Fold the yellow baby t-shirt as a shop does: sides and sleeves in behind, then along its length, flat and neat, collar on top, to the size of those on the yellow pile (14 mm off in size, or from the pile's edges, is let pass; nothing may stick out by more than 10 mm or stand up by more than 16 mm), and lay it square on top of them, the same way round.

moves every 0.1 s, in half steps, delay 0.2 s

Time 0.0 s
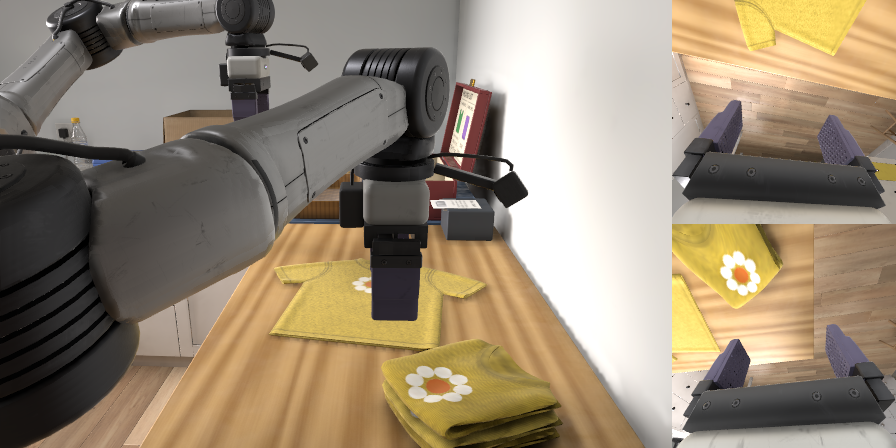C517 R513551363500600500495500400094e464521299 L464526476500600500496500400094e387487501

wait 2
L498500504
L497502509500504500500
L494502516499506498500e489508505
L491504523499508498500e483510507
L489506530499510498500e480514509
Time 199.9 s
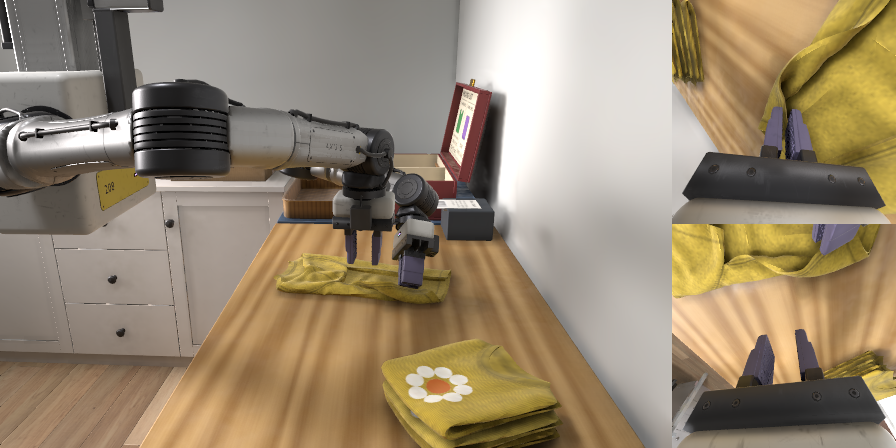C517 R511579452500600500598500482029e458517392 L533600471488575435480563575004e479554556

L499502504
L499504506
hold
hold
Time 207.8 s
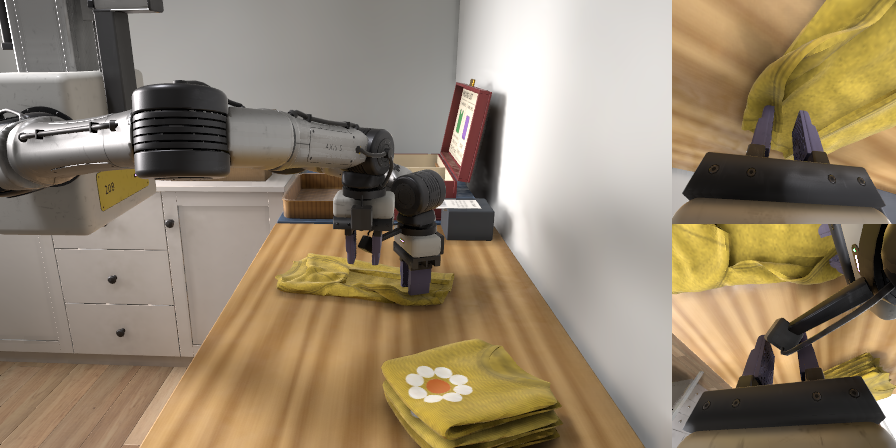C517 R511579452500600500599500488029e458518392 L535599470500600500474500597026e474540523

R500500500500478500500 L496476513503470504500
R500502500500474500500 L489484522505464503500
R500502500500472500500 L486486530505462503500
R502500500500470500500 L481486537505462505500
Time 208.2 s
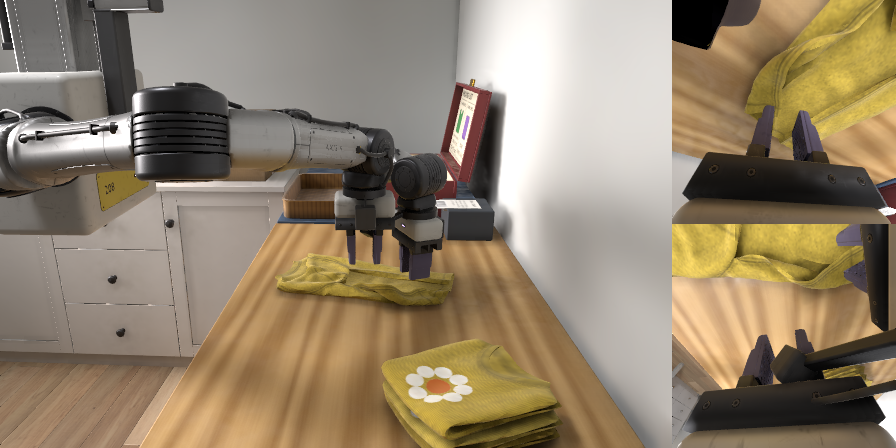C517 R511579452500600500600500504029e458519392 L535593471499600501460498592026e476536527

R504498497500470500500e500494502 L479488539503464506500
R504500497500470500500 L477490540505466503500
R504500497500472500500 L476490540505468503500
R504502497500472500500 L476492540505468505500
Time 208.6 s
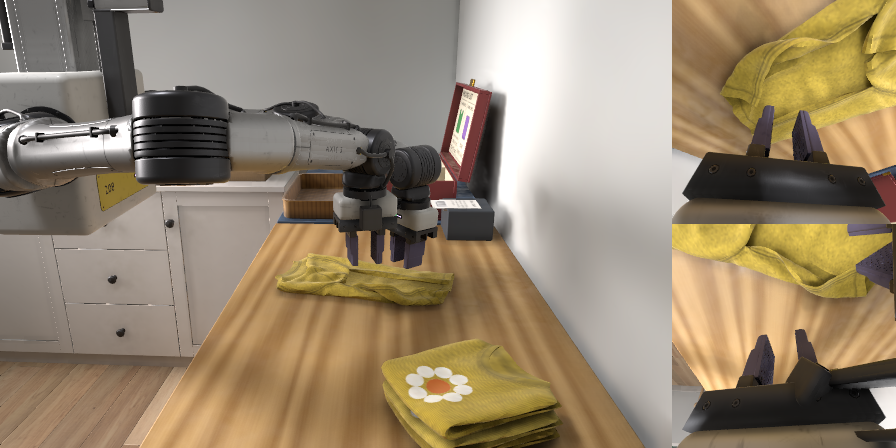C517 R511579452500600500597500525029e458518392 L531590479495600504438494578026e480533540

R506500497500472500500 L476494540503466506500
R506500497500470500500e500500500 L473494538503466504500e506486552
R506500497500470500500 L471494537505464503500e503484550
R506500497500470500500 L472496528505462505500e502490538
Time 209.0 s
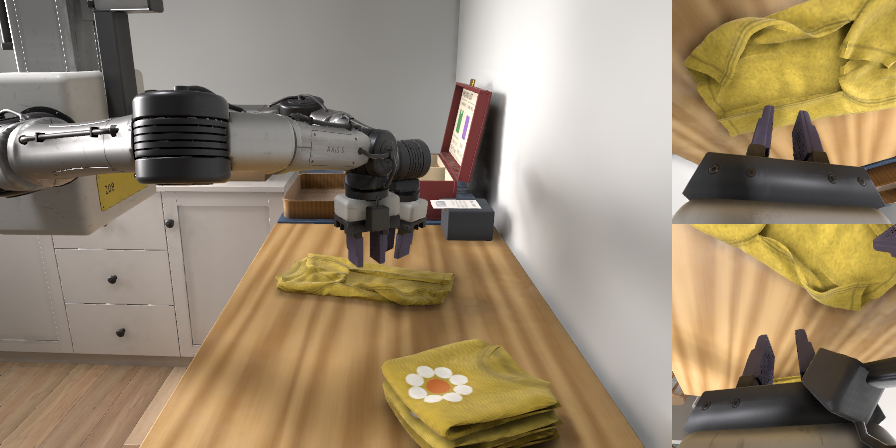C517 R512580451500600500589500545029e458519392 L525588487491600505421490560026e481531552

R508500499500470500500 L473500520503462508500e500494530
R508500499500472500500 L475500512501464510500
R506500501502476500500 L479500507498464512500
R506500501502478498500 L479500505496464513500
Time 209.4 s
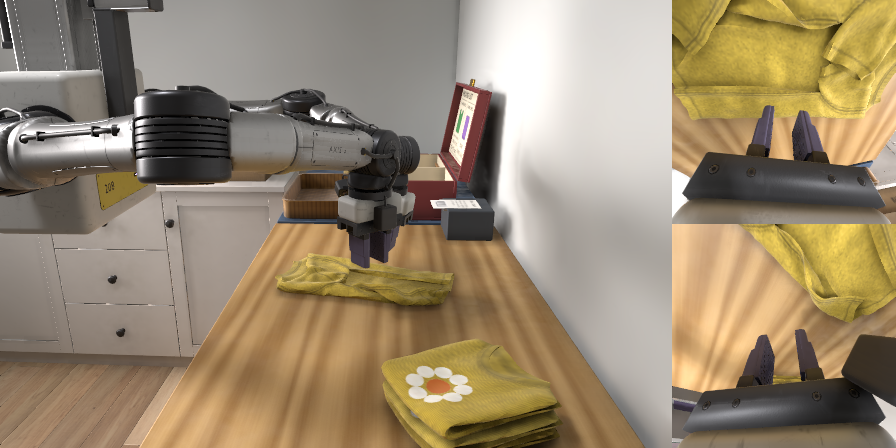C517 R514580451500600500577500563029e459519392 L519588493486599505408486537026e481529559

R507502503502480498500 L479500505496464513500
R509504507502480498500 L479500505496464513500
R511506508502480500500 L480500503498464512500
R512506510502478500500 L478502503498464512500
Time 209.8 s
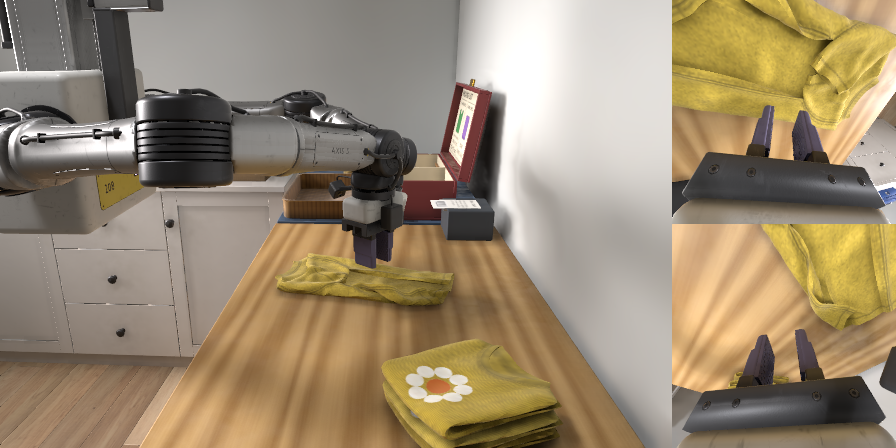C517 R515580452501600501566499575029e459521393 L515588494477597497403478512026e481531564

R512506510504478499500 L478502503496464515500
R512508512504480497500 L478502503496464515500e498506527
R514510514502480498500 L480502503496464513500e498502527
R516510516502480498500 L480502501496464513500
